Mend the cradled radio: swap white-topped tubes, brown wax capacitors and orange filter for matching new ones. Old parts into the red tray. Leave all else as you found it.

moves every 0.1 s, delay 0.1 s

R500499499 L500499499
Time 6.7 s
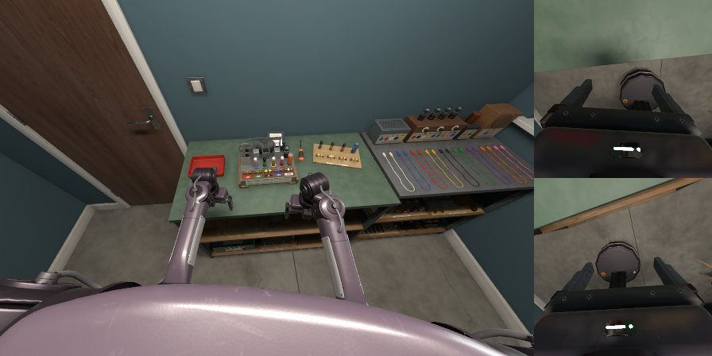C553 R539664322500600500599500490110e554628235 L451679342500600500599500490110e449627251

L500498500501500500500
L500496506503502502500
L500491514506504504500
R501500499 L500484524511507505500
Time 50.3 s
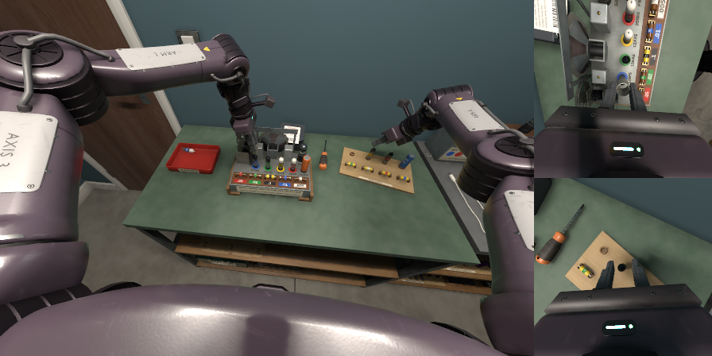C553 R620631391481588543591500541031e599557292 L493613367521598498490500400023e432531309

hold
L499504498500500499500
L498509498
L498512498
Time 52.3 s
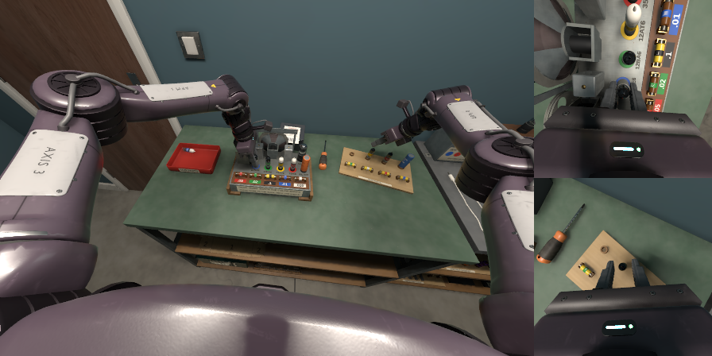C553 R619631392480588543591500541031e598557294 L493634368523597498490500400023e431543313

L498501498
L498496498
L498493498
L498492498
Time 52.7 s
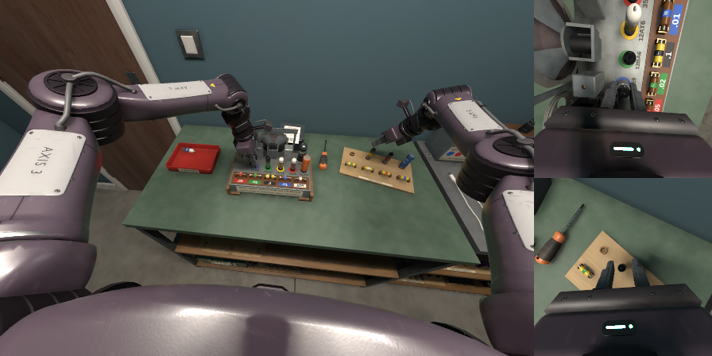C553 R619631391481588543591500541031e598557292 L493633366523597498490500400023e431542311

hold
hold
hold
L499498497
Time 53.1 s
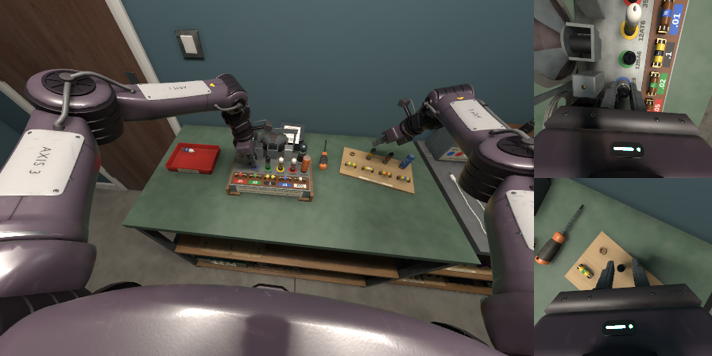C553 R620630391481588543591500541031e599556291 L493633366523597498490500400023e430542311

hold
L499498497500500500500
hold
L499499498
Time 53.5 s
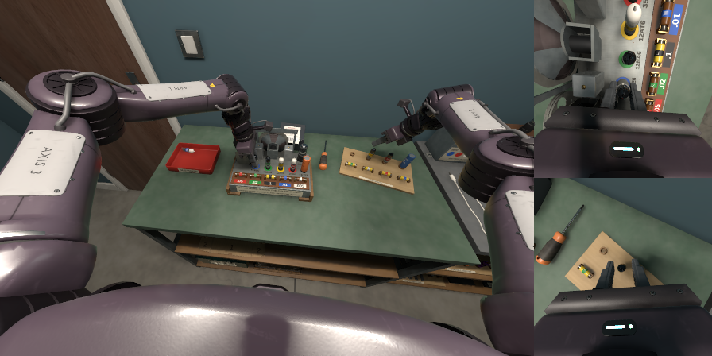C553 R620631391481588543591500541031e599556292 L493633366523597498490500400023e431542311

hold
hold
hold
L499499499
hold
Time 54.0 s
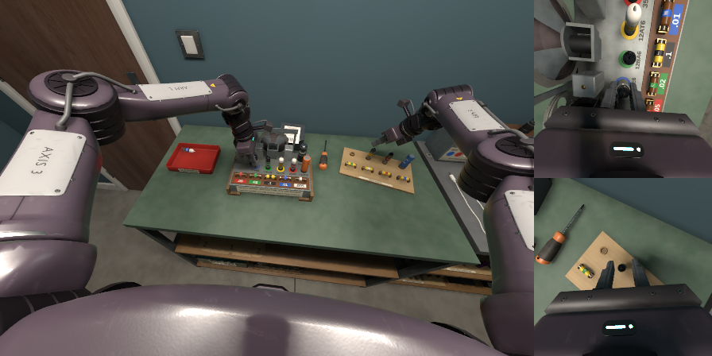C553 R620631391481588543591500541031e599557292 L493633366523597498490500400023e431542312

hold
hold
hold
L499499498500500500510
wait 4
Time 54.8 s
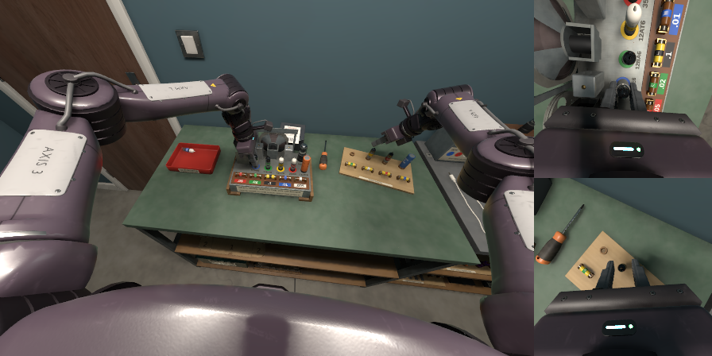C553 R620631391481588543591500541031e599557292 L493633366523597498490500400023e431543312

hold
L498494499
L498483499
L500471498
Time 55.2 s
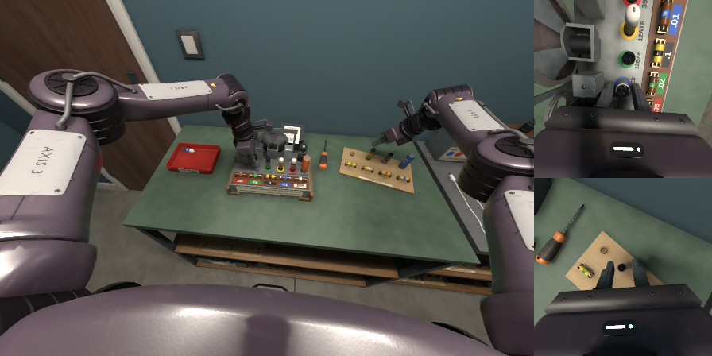C553 R620631391481588543591500541031e599557292 L493632366523597498490500400033e431542312

L504463497500498498500
L511464497500496494497
L520474496500494490500
L527486495501492488500
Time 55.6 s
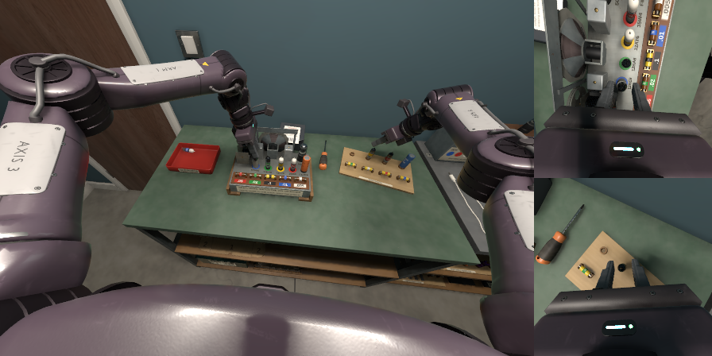C553 R620631391480588543591500541031e599557292 L496618366527596499493500400033e428537310

L531496494501491486500
L532501495500491484500e490520500
L531504495500491484500e492521500
L527504495501492487500e492520500
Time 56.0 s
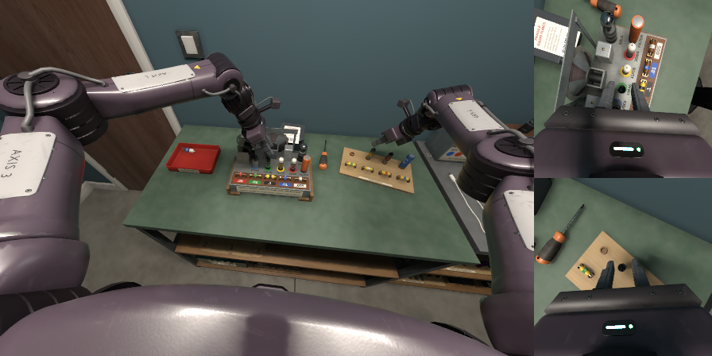C553 R620631391481588543591500541031e599557292 L509615364546589504507501400030e423542309

L519503496501494491500e498514500
L511501497500497494500
L504500499500499497500
hold
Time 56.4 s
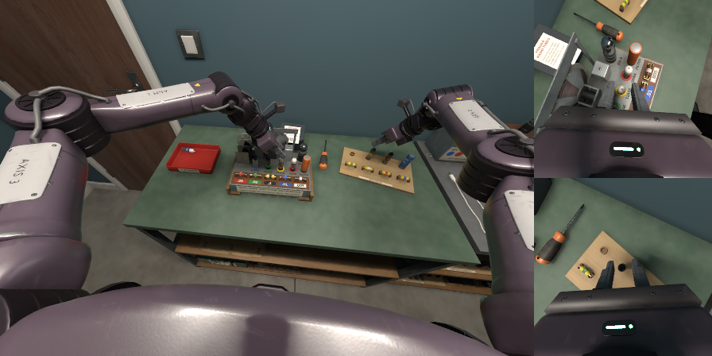C553 R620630391481588543591500541031e599557292 L519616363558581509516500401030e420548309

hold
hold
R496505494 L499506498
R495511493500501499500 L499513499500499500500
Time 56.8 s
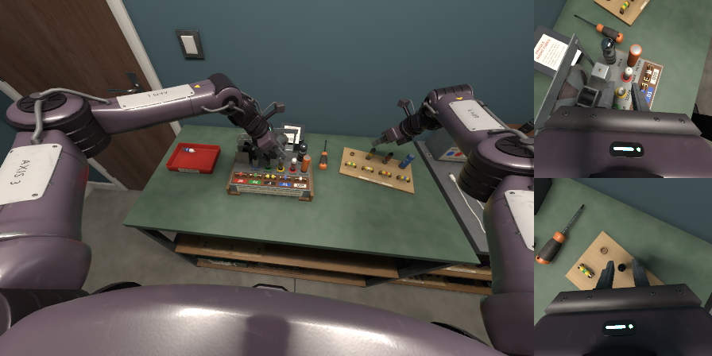C553 R619631391481588543591500541031e599557292 L519617363558581509516500401030e420549309

R496518494 L499519499
R497521496 L499523499
R496520496 L499521499
R497513497 L499515500
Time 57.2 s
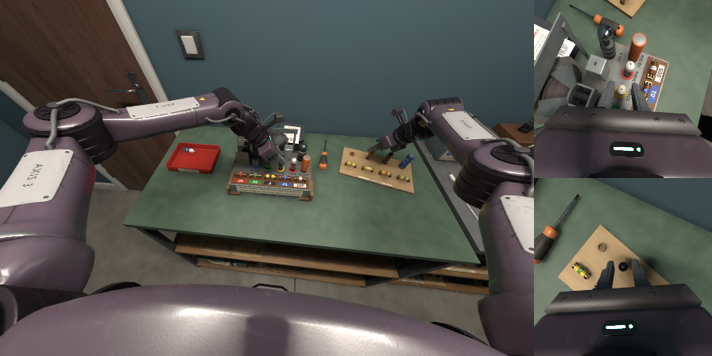C553 R619639390482588543592500540031e600560292 L519626363558581510517500401030e421553309

R498506496 L499507499
L499501498
hold
R497498496500500500469 L499499499500500500470
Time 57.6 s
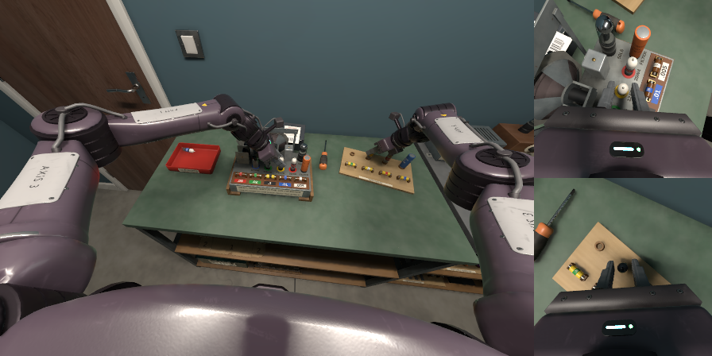C553 R619642390482588543592500540031e598563292 L519629363558581510517500401030e421555309

hold
hold
hold
hold
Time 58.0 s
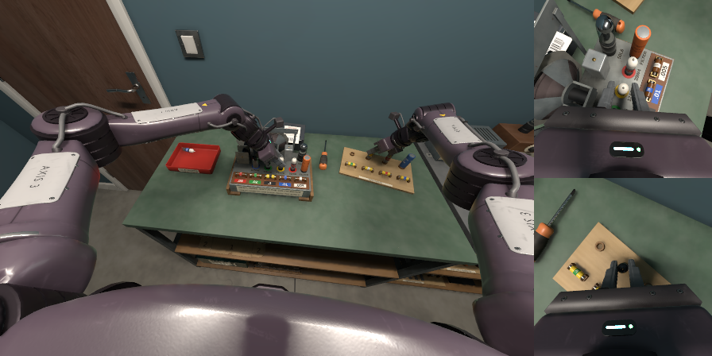C553 R619642391481588543592500540018e597563292 L519629363558581510517500401026e421555309

hold
hold
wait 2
R498491495 L499493498
R496483495 L499486498
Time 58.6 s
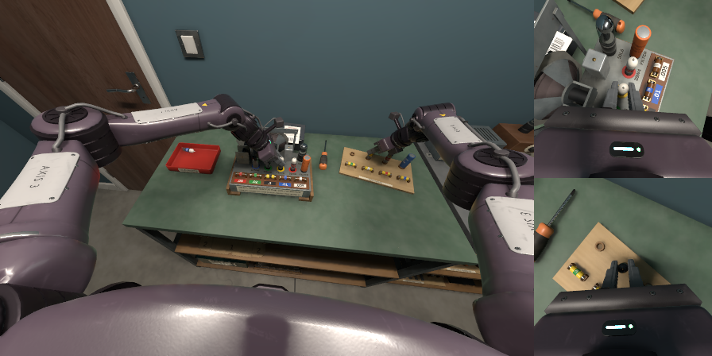C553 R619642390481588543592500540017e597563292 L519629363558581510517500401017e421555309

R486477492500498500500 L499475498
R475474489500495500500 L498470498
R464476487500492500500 L499461499e502480500
R455480487500490501500 L498453499
